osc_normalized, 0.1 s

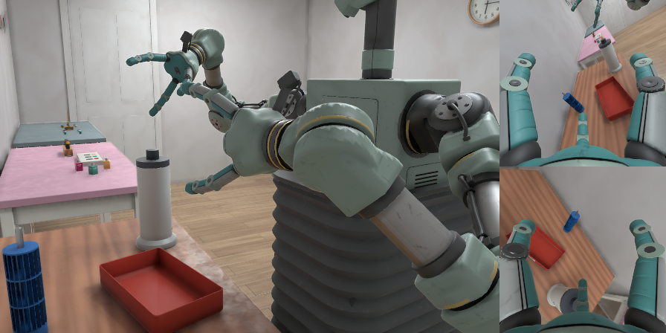R 387 -360 1191, 78 38 -50, 46 -89 5, 142, tips 0 -82 147, 71 41 147, -71 41 147. L 443 79 1133, 7 -99 -7, -100 -7 -3, 142, tips 0 82 147, 71 -41 147, -71 -41 147. Base. Camera 714 626 1224, -50 -84 -22, -86 52 0

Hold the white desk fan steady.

[0.000, 0.000, 0.000, 0.000, 0.000, 0.000, -1.00, 0.000, 0.000, 0.000, 0.000, 0.000, 0.000, 0.000, 0.000, 0.000, 0.000, 0.000, 0.000, 0.000, 0.000, 0.000, -1.00, 0.000, 0.000, 0.000, 0.000, 0.000, 0.000, 0.000, 0.000, 0.000, 0.017, -0.082, -0.096]
